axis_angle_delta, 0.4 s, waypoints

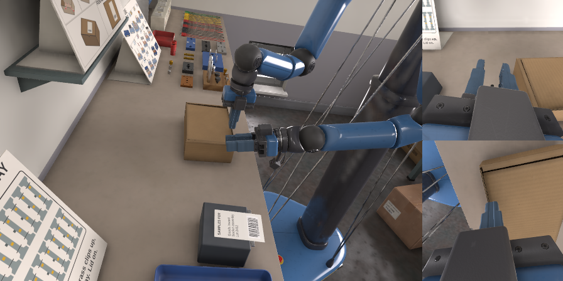R 411 62 115, 0 0 -100, 100 1 0, 0. L 438 205 143, 98 -3 -20, -6 -98 -18, 28. Base. Camera 595 841 623, -13 -79 -59, -99 5 15

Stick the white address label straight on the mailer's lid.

right position: 3.8 -4.7 1.1; rotation: 0.94 0.34 0.11 4.5
left position: 5.6 1.6 -0.2; rotation: 0.85 0.22 -0.47 21.2
base: 0.0 0.0 0.0
